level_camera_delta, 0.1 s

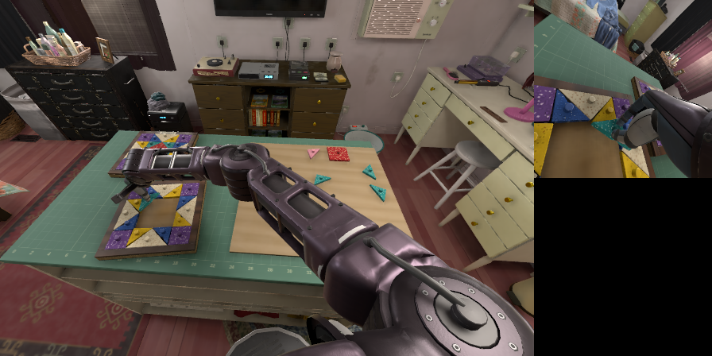R -368 505 384, 0 100 0, -82 0 57, 0, tips 13 29 104, 14 47 106, 6 36 61, -8 34 53, -18 33 49. Base. Head -28 48. Camera 1417, 0 74 67, 100 0 0

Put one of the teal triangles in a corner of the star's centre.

R500503501500503500499t500503499i500497499m500500500r500500500l500500500 B500500500
